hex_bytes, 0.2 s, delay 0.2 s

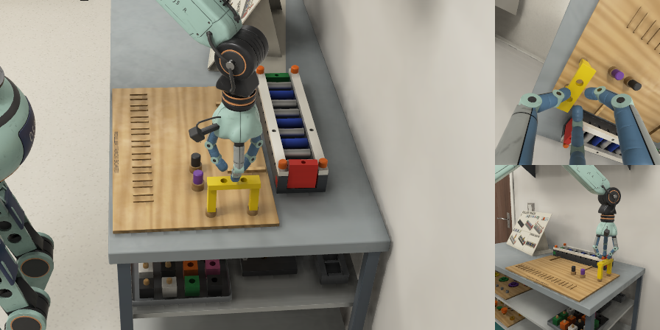R 34 973 1190, 0 100 0, -13 0 99, 26, tips 0 -21 146, 18 11 147, -18 10 146. Base. Camera 1951, 4 63 78, 100 -6 0

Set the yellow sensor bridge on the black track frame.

7F880588E7FF8007F1A9C80075980288C85280176F8517FF800800800
